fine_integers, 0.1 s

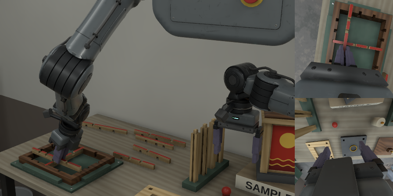R 121 16 178, 0 0 -100, 0 -100 0, 94. L 49 584 51, 5 44 -90, 99 -11 0, 8. Base. Camera -860 -285 660, 82 48 -31, 51 -86 0
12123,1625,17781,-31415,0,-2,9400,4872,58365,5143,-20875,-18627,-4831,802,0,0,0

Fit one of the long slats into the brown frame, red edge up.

12125,1622,17784,-31415,0,-1,9400,4951,58327,5043,-20869,-18628,-4823,3,-10,4,0
